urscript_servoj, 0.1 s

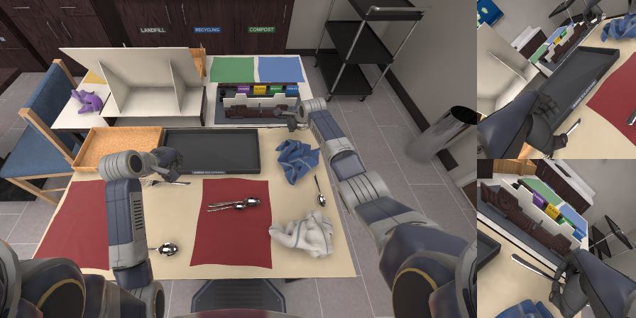R joints 16 51 -39 39 22 -47 11, 704 -217 51, 0 0 -100, 100 -1 0, 0, tips 18 36 106, 19 52 108, 7 45 63, -10 43 56, -22 42 51. L joints 4 4 6 111 15 -81 -23, 450 212 113, 0 0 -100, -97 25 0, 41, tips 14 -19 124, 21 -75 125, 4 -75 125, -13 -75 122, -28 -77 110. Torso joints 707. Base. Head 0 56. Camera 105 0 706, 56 0 -83, 0 -100 0
servoj([0.2707, 0.8880, -0.6813, 0.6768, 0.3910, -0.8142, 0.1981]) # right
rq_move(255) # right
set_thumb([0.018, 0.036, 0.106]) # right
set_index([0.019, 0.052, 0.108]) # right
set_middle([0.007, 0.045, 0.063]) # right
set_ring([-0.010, 0.043, 0.056]) # right
set_little([-0.022, 0.042, 0.051]) # right
servoj([0.0730, 0.0685, 0.1052, 1.9342, 0.2569, -1.4073, -0.4004]) # left
rq_move(146) # left
set_thumb([0.014, -0.019, 0.124]) # left
set_index([0.021, -0.075, 0.125]) # left
set_middle([0.004, -0.075, 0.125]) # left
set_ring([-0.013, -0.075, 0.122]) # left
set_little([-0.028, -0.077, 0.110]) # left
set_torso([0.707])
set_base([0.000, 0.000, 0.0000])
set_head([-0.0004, 0.9788])

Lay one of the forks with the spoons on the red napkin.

servoj([0.2752, 0.8854, -0.6818, 0.6898, 0.3884, -0.8229, 0.1997]) # right
set_thumb([0.018, 0.041, 0.104]) # right
set_index([0.020, 0.048, 0.105]) # right
set_thumb([0.015, -0.019, 0.124]) # left
set_little([-0.028, -0.076, 0.109]) # left
set_base([0.000, 0.000, 0.0001])
